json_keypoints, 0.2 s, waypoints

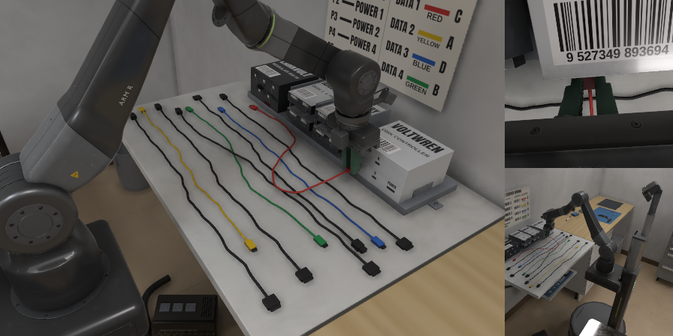R 675 -61 51, 17 0 -99, 1 -100 0, 13. Base. Camera 114 -567 575, 41 69 -59, 86 -51 1
{"arm": {"points": [654.4, -61.0, 169.6, 674.9, -44.4, 51.4, 675.2, -77.1, 51.4]}, "base": [0.0, 0.0, 0.000]}

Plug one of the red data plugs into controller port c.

{"arm": {"points": [659.7, -60.9, 169.9, 680.3, -50.6, 51.7, 680.5, -70.6, 51.7]}, "base": [0.1, -0.2, 0.000]}
